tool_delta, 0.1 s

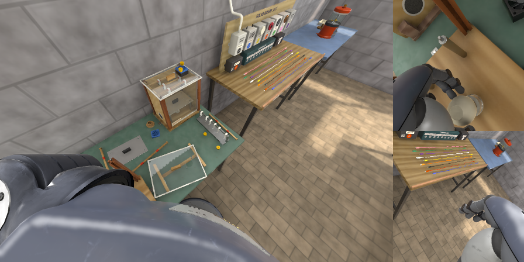R 491 146 220, 0 100 0, 36 0 93, 96, tips 15 -12 123, 21 106 124, 4 106 125, -13 107 122, -28 104 102. L -378 719 22, 32 92 21, 77 -38 51, 49, tips 15 -14 124, 24 -79 125, 6 -78 125, -10 -40 66, -21 -39 60. Base. Head 21 56. Camera 1522, 0 83 55, 100 0 0

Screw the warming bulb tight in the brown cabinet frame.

R500500500 L499500500499516461500t500500500i500500500m500500500r500500500l500500500 B500500500 E499500
